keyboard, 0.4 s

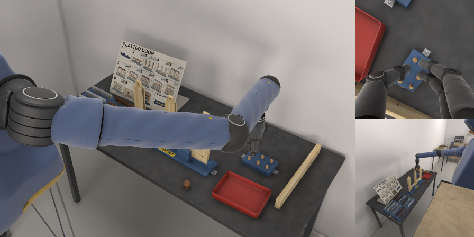R 342 1262 1297, 1 100 0, 12 0 99, 17, tips 0 -20 177, 15 18 178, -15 19 178. Base. Camera 1331, 0 64 77, 100 0 0

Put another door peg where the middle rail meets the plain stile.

> f9 x1
